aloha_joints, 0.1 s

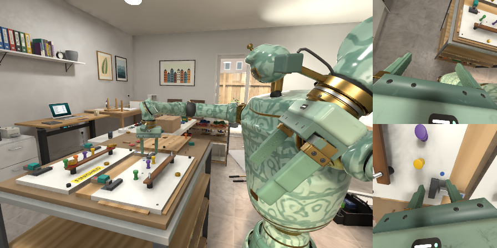R joints 103 40 -84 86 128 -116 -7, 581 -229 73, 1 0 -100, 100 4 1, 52. L joints 149 100 -88 134 146 -115 55, 369 372 254, 54 -22 -81, -38 -92 -1, 110. Torso joints 226. Base. Camera 520 610 376, -13 -97 -20, -99 13 2
[2.600, 1.748, -1.544, 2.341, 2.552, -2.004, 0.967, 1.00, 1.795, 0.691, -1.474, 1.504, 2.234, -2.030, -0.116, 0.48, 0.226, 0.000, 0.000, 0.000]

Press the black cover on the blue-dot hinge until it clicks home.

[2.600, 1.748, -1.545, 2.341, 2.551, -2.004, 0.966, 1.00, 1.786, 0.688, -1.450, 1.499, 2.249, -2.072, -0.254, 0.55, 0.226, 0.000, 0.000, 0.000]
